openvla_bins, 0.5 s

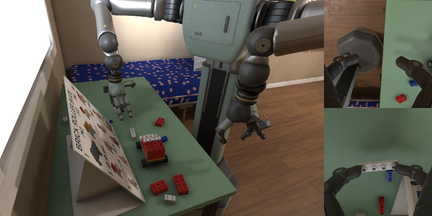R -216 6 932, -4 87 49, 57 42 -70, 51, tips 0 -36 131, 23 96 135, 0 33 131, -23 94 136. L 236 105 633, -5 86 51, -95 12 -29, 58, tips 0 39 136, 23 -100 131, 0 -37 137, -23 -97 134. Base. Camera 530, 5 -86 -50

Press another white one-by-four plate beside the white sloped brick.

153 103 78 133 69 93 74 128 131 127 128 127 129 128 123 126 128 126 129 128 128 128 128 128 128 118 128 128 128 128 128 128 128 128 128 128 126 126 128 128 128
